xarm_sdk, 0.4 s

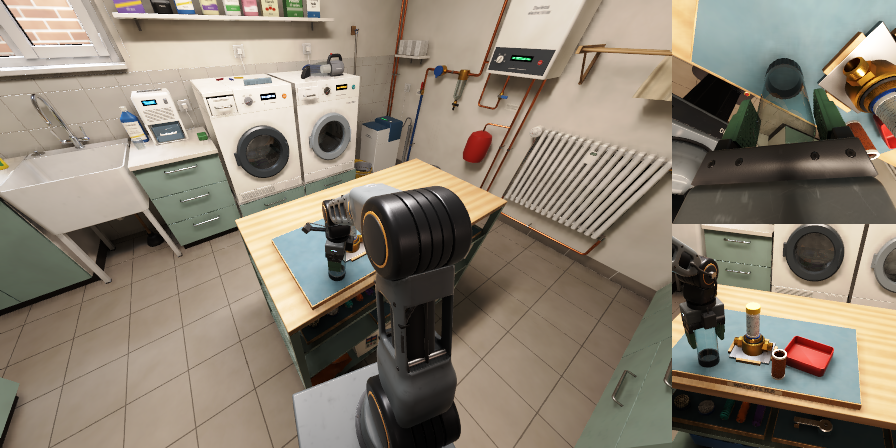R 464 -9 107, 0 0 -100, 87 -49 0, 67. Camera 20 140 656, 72 -24 -66, -31 -95 0
arm.set_servo_cartesian([463.6, -9.1, 106.7, 179.9, -0.1, 60.4])
arm.set_gripper_position(603)

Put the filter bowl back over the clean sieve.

arm.set_gripper_position(432)
